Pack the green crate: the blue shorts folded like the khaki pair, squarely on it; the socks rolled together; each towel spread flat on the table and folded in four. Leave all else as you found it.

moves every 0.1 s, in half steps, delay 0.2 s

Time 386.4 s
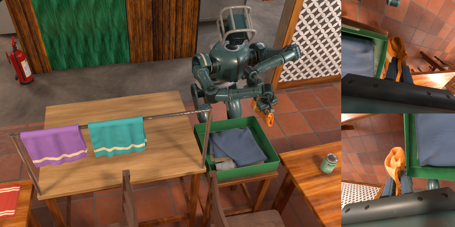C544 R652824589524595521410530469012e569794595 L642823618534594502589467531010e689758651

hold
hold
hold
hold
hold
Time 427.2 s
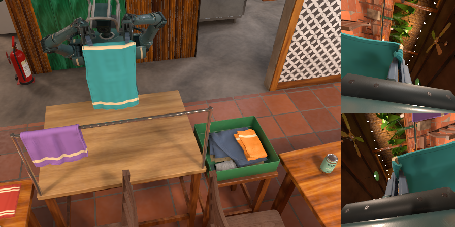C544 R410710582541503409499600503005e329752651 L452709592507503400500400497005e487737704

hold
hold
hold
hold
hold
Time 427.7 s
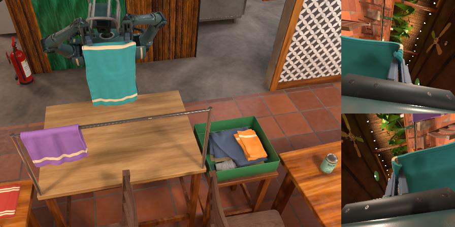C544 R410710582541503409499600503005e329752651 L452709592507503400500400497005e487737704

hold
hold
hold
hold
hold
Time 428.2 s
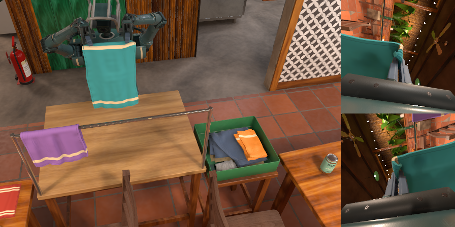C544 R410710582541503409499600503005e329752651 L452709592507503400500400497005e487737704

hold
hold
hold
hold
hold
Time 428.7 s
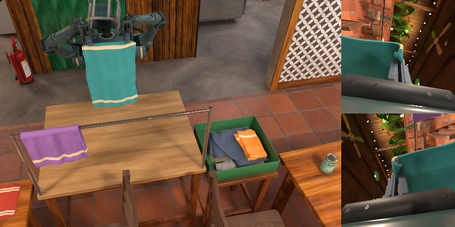C544 R410710582541503409499600503005e329752651 L452709592507503400500400497005e487737704

hold
hold
hold
hold
hold
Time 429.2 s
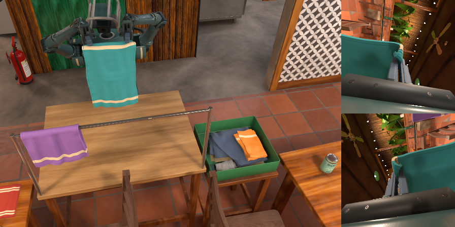C544 R410710582541503409499600503005e329752651 L452709592507503400500400497005e487737704

hold
hold
hold
hold
hold
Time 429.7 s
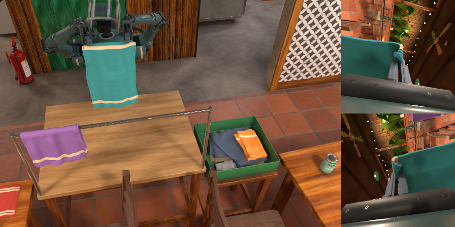C544 R410710582541503409499600503005e329752651 L452709592507503400500400497005e487737704

hold
hold
hold
hold
hold
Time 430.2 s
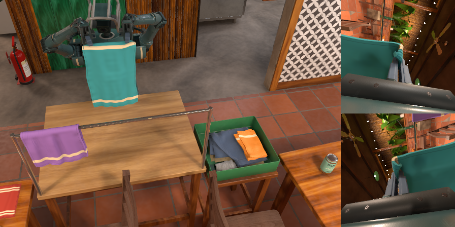C544 R410710582541503409499600503005e329752651 L452709592507503400500400497005e487737704

hold
hold
hold
R501504487 L502506486
R505512472 L505512472
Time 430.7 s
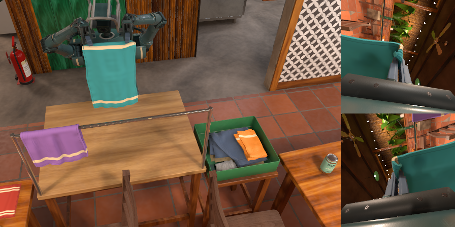C544 R410710582541503409499600503005e329752651 L452709592507503400500400497005e487737704

R508522453500502500500 L508520453500502500500
R510528444 L510526442
R510530442 L511530436
R509532440499502498500 L510534437498502501500e487518460
R510534442 L509534440
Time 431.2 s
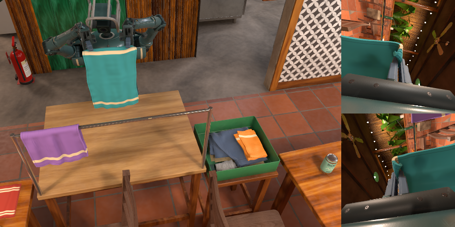C544 R412715572540503408499600503005e333755647 L454713582506503400500400497005e485741695

R512536443498502501500 L512536443
R510538444498502501500 L512538443499502498500
R511538446 L510540444
R511540446 L511542446
R512544448e524520488 L511542449498500501500
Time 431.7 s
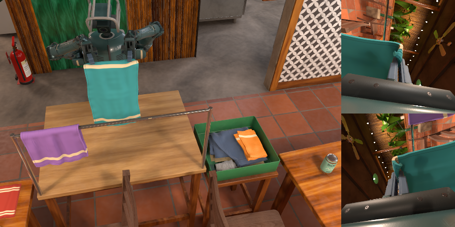C544 R415724557539502408499600502005e339761643 L457723566504502400500400498005e482747685

R511546449497500500500e521520488 L509546450
R510548452 L510550452
R510550452 L510552452499500498500
R511552453 L511552453e483530468
R511554456 L509554457
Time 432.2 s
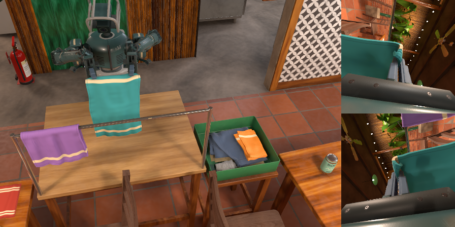C544 R418736544539500408500600500005e346767639 L459735553504501400500400499005e479756675

R507556458 L507554461
R507556461 L507558461
R506556464 L508556463
R507548471 L505548472
R503536481 L505536482
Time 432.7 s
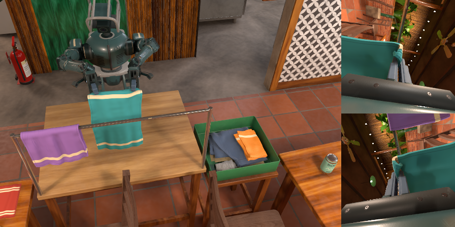C544 R420750533539500408500600500005e352775636 L462749542504501400500400499005e475765668

R501518492 L501518492
hold
L498500501
R500498500
hold
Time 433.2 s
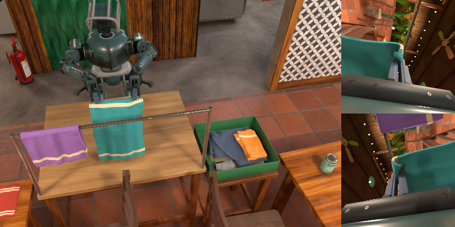C544 R421757529539500408500600500005e354778635 L463755538504500400500400500005e474769666

hold
hold
hold
hold
hold
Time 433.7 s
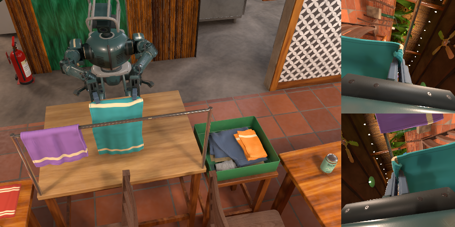C544 R421757529539500408500600500005e355778636 L463755538504500400500400500005e474768666

hold
hold
hold
hold
hold
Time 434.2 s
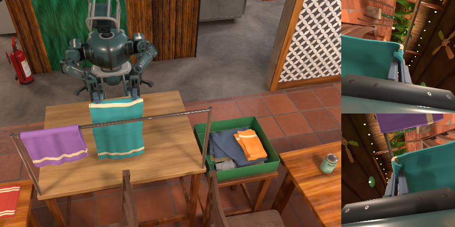C544 R421756529539500408500600500005e355778636 L463755538504500400500400500005e474768666

hold
hold
hold
hold
hold
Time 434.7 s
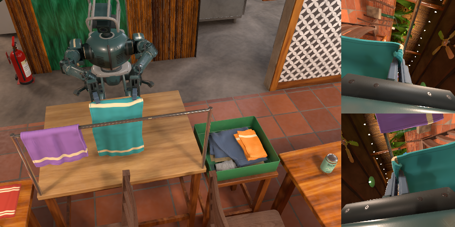C544 R421756529539500408500600500005e355778636 L463755538504500400500400500005e474768666

hold
hold
hold
hold
hold
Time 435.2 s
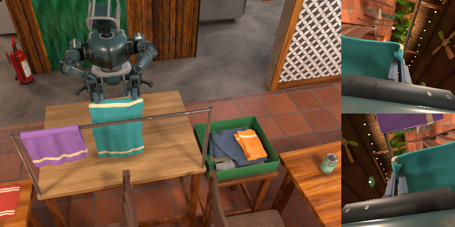C544 R421756529539500408500600500005e355778636 L463755538504500400500400500005e474768666

hold
hold
hold
hold
hold
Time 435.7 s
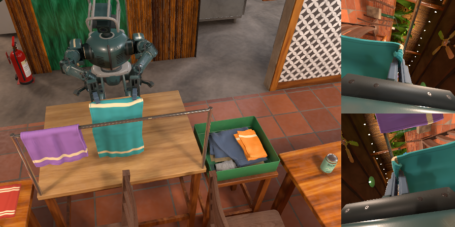C544 R421756529539500408500600500005e355778636 L463755538504500400500400500005e474768666

hold
hold
hold
hold
hold
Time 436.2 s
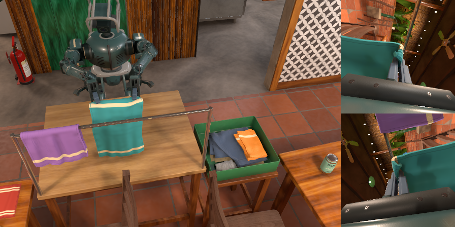C544 R421756529539500408500600500005e355778636 L463755538504500400500400500005e474768666

hold
hold
R498514511503500500500 L498514511503500500500
R494530526508502501500 L497530524507498503500
R490548541514502502500 L494546543512498504500
